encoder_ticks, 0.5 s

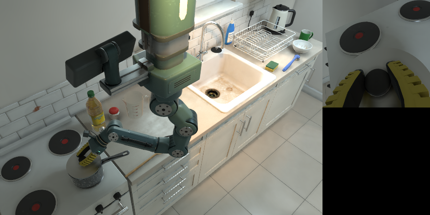R joints 42 -36 33 112 27 -61 149, 318 -241 1056, 79 -19 -58, -24 -97 0, 34. Torso joints 560. Base. Camera 481 570 2119, -45 -55 -70, -77 63 0
2531,1642,2421,3327,2350,1349,3743,34,560,0,0,2048

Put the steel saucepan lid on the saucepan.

2533,1642,2419,3324,2351,1352,3741,24,560,0,0,2048
